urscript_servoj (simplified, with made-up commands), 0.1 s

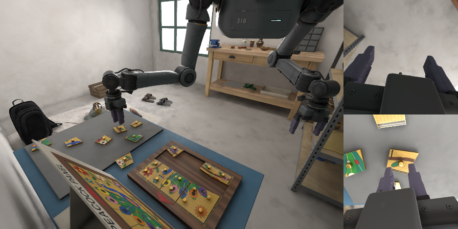R joints 2 5 59 93 4 -98 -38, 254 -611 70, 0 0 -100, -40 -92 0, 29. L joints -40 -4 3 127 15 -87 -20, 200 276 52, 0 0 -100, 0 -100 0, 94. Torso joints 489. Base. Camera 902 -251 496, -86 -12 -49, -14 99 0
right: servoj([0.0407, 0.0808, 1.0219, 1.6266, 0.0612, -1.7185, -0.6715])
right: rq_move(177)
left: servoj([-0.6981, -0.0672, 0.0568, 2.2165, 0.2644, -1.5141, -0.3507])
left: rq_move(0)
set_torso([0.489])
set_base([0.000, 0.000, 0.0000])

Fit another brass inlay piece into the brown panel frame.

right: servoj([0.0398, 0.0785, 1.0219, 1.6123, 0.0614, -1.7017, -0.6707])
left: servoj([-0.6983, -0.0676, 0.0576, 2.2169, 0.2643, -1.5142, -0.3514])
set_base([0.000, 0.000, 0.0001])
